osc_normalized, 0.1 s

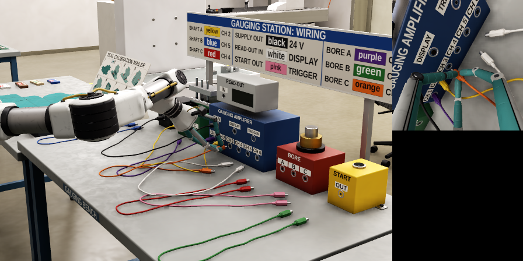R 826 -176 898, 74 8 -67, -66 -8 -74, 8, tips 0 -6 198, 10 6 199, -11 8 198. Base. Camera 97 -1699 1447, 38 88 -28, 92 -39 -1

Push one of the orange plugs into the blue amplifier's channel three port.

[0.007, -0.004, 0.012, 0.000, -0.007, -0.007, 0.95, 0.000, 0.000, 0.000, 0.000, 0.000, 0.000, 0.000, 0.000, 0.000, 0.000, 0.000, 0.000]
